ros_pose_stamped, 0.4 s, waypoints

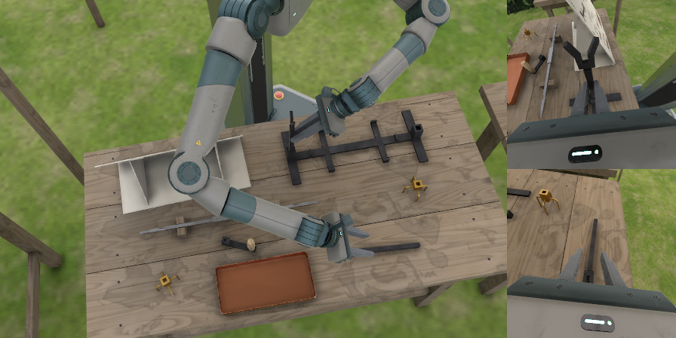R 601 -486 65, 55 41 -72, 60 -80 0, 46. L 267 -307 144, -56 -47 -68, -65 76 1, 13. Base. Camera 613 -997 1492, -27 35 -90, 86 51 -5
right_pose: {position: {x: 0.6015, y: -0.4857, z: 0.0649}, orientation: {x: -0.881, y: -0.290, z: -0.353, w: 0.118}}
right_gripper: {position: 0.0456}
left_pose: {position: {x: 0.2668, y: -0.3073, z: 0.1436}, orientation: {x: 0.318, y: -0.859, z: 0.136, w: 0.378}}
left_gripper: {position: 0.0135}
base: {forward: 0.0000, left: 0.0000, turn_left: 0.000}

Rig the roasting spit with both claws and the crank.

right_pose: {position: {x: 0.6014, y: -0.4856, z: 0.0650}, orientation: {x: -0.881, y: -0.290, z: -0.353, w: 0.118}}
left_pose: {position: {x: 0.2674, y: -0.3075, z: 0.1376}, orientation: {x: 0.318, y: -0.860, z: 0.137, w: 0.374}}
left_gripper: {position: 0.0004}
